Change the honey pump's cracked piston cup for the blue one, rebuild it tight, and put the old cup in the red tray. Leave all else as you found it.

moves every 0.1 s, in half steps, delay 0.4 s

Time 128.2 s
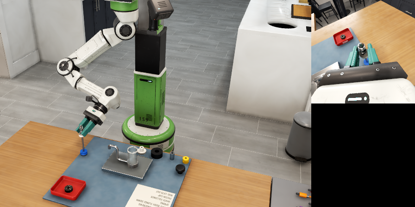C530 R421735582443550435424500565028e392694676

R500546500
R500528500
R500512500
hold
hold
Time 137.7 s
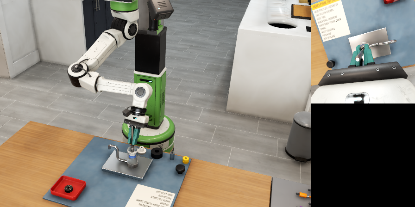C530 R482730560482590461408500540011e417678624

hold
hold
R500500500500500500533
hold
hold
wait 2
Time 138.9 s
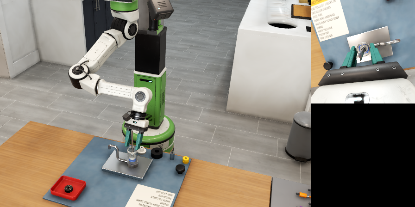C530 R482735560482590461408500540044e418680625

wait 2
R503500512
R510500529e497502504
R518506550e495510509
R523516572e498522514
R527528585e500534520
R529540585e505538522
R528552577
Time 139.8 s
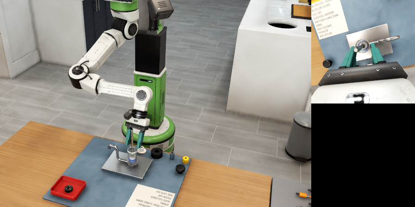C530 R483735564482590461408500540044e418680625

R523562570
R519558558
R513544543
R509526525
R503512510
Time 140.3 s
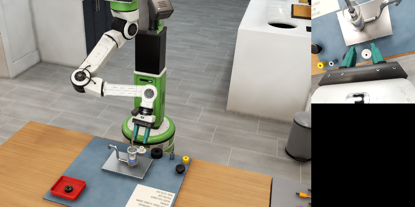C530 R491747587482590461408500540044e419691632

R500502502
hold
hold
hold
hold
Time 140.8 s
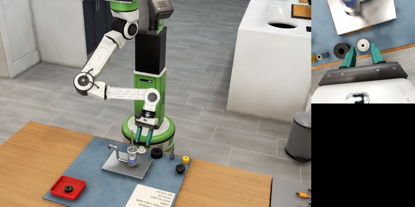C530 R493753593482590461408500540044e420695634

hold
R497514494500500500488
R496528486
R494534485
R495530489500500498500
R495518495
R500506498
hold
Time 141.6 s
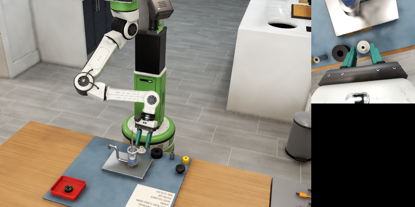C530 R492757591482590461409499540036e420695634

hold
hold
hold
hold
R500500500500500500468
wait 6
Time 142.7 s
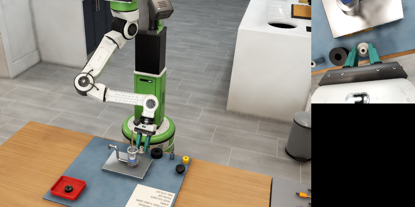C530 R492760590483591461409500540032e420696635

hold
R500488500
R500468500
R498442498
R498418498
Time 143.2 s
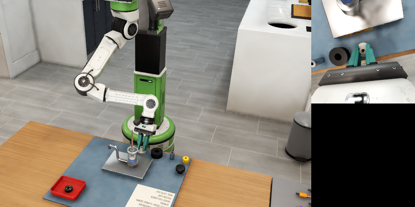C530 R492760590483591461409500540019e420696635

R497404494
R499400492
R499398490e493426457
R497398490e487384441
R496400482e487364443
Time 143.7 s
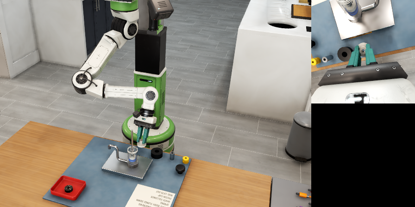C530 R491747589483591461409501540019e419692633

R492404469502500500500e489386463
R488416451e493390475
R482432434e494410485
R476446420
R471462415
